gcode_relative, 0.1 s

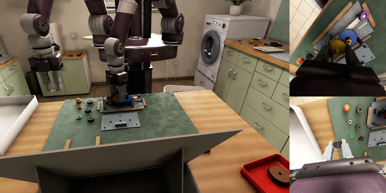R 381 -378 148, 0 1 -100, 0 100 1, 27. L 340 -136 59, 0 -1 -100, 80 60 0, 52. Base. Camera 1026 -135 444, -86 15 -49, 17 99 1

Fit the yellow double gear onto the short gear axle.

T1 G91 G1 X0.0 Y0.0 Z0.0 A0.0 B0.0 C0.0 S0.3
T2 G91 G1 X0.1 Y-0.1 Z0.0 A0.3 B0.4 C0.0 S64.5
